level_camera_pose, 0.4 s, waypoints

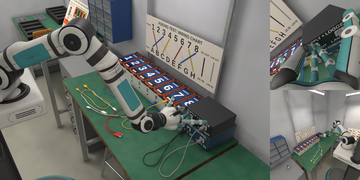R 227 722 845, 81 29 51, -24 96 -16, 0, tips 0 -6 147, 101 -33 138, 6 5 149, -6 5 149, -105 -34 137. Base. Camera 861, -1 57 82, 100 1 0
R557680461581529551476596484000t500500500i500500500m500500500r500500500l500500500 B500500500

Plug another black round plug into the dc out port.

R552679458581531551474595483000t500501498i505498497m497499497r502499498l496499497
